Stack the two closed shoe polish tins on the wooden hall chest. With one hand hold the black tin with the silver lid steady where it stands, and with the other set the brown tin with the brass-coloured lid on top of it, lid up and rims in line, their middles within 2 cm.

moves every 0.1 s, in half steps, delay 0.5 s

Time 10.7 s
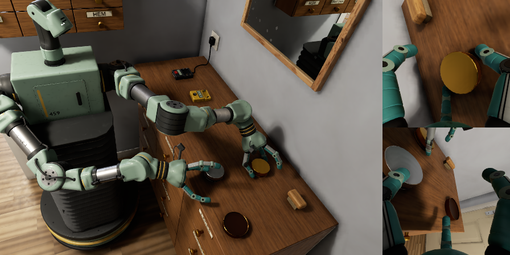C544 R535689384599515499507451413127t500428647i562536647m438536647e408693381 L592698408554571455417535456104t500560647i552470646m448470646e498640405

Rt500498499 Lt500494500m507504501
Lt500493499m507504501
Lt500491498
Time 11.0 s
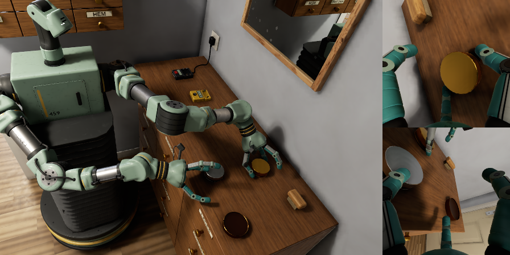C544 R535689385599516499507452413127t500429647i562536647m438536647e408693381 L592698408554571455417535456104t500560647i552470646m448470646e498640405

Lt500490498m506505500
Lt500489498
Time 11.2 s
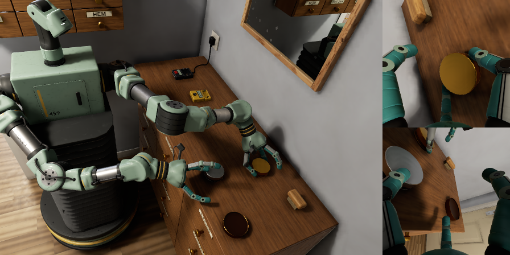C544 R535689384599516499507452413127t500429647i562536647m438536647e408693381 L592698408554571455417535456090t500548647i552470646m455474646e498640405

hold
Lt500492499
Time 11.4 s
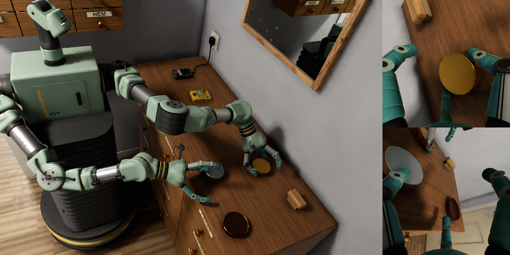C544 R535689384599516499507452413127t500429646i562536647m438536647e408693381 L592698409554571455417535456088t500547647i552470646m457474647e498640405

Rt500498500
hold
